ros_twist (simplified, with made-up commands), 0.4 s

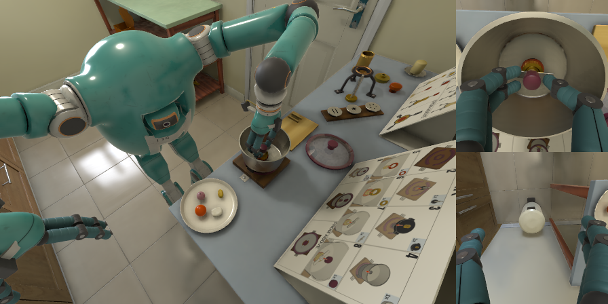R 426 -368 1053, 0 0 -100, 0 100 0, 126, tips 0 -75 146, 12 74 147, -12 74 147. L 460 130 946, 0 0 -100, 3 100 0, 29, tips 0 24 146, 12 -22 146, -12 -23 147. Base. Camera 683 -198 1422, -47 40 -79, 69 72 -5

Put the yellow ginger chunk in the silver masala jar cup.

right_twist: {linear: {x: 0.000, y: 0.000, z: 0.000}, angular: {x: 0.00, y: 0.00, z: 0.00}}
right_gripper: {position: 0.126}
right_thumb: {thumb_x: 0.000, thumb_y: 0.000, thumb_z: 0.000}
right_index: {index_x: 0.000, index_y: 0.000, index_z: 0.000}
right_middle: {middle_x: 0.000, middle_y: 0.000, middle_z: 0.000}
left_twist: {linear: {x: 0.000, y: -0.001, z: 0.001}, angular: {x: 0.00, y: 0.00, z: 0.12}}
left_gripper: {position: 0.028}
left_thumb: {thumb_x: 0.000, thumb_y: -0.006, thumb_z: 0.000}
left_index: {index_x: 0.000, index_y: 0.005, index_z: 0.000}
left_middle: {middle_x: 0.000, middle_y: 0.007, middle_z: 0.000}
cmd_vel: {linear: {x: 0.000, y: 0.000}, angular: {z: 0.000}}
